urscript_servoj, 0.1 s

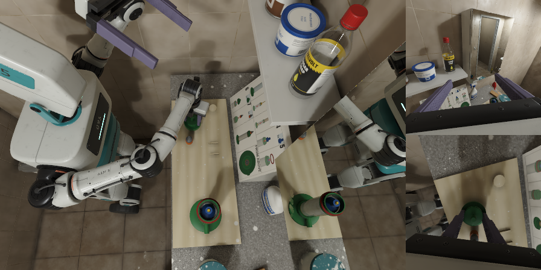R joints 99 -17 -96 54 -78 88 -3, 455 145 57, 0 0 -100, 96 -28 0, 53. L joints 137 16 -47 76 75 -98 -129, 422 28 669, 85 -43 -32, -38 -90 19, 128. Torso joints 367. Base. Camera 497 -325 1048, 1 38 -93, 100 6 3
servoj([1.7227, -0.2962, -1.6776, 0.9507, -1.3649, 1.5328, -0.0504]) # right
rq_move(149) # right
servoj([2.3905, 0.2785, -0.8169, 1.3230, 1.3077, -1.7187, -2.2477]) # left
rq_move(0) # left
set_torso([0.367])
set_base([0.000, 0.000, 0.0000])

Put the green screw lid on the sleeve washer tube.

servoj([1.7889, -0.2984, -1.6300, 0.9254, -1.3304, 1.5976, -0.0734]) # right
rq_move(169) # right
set_base([0.000, 0.000, 0.0003])
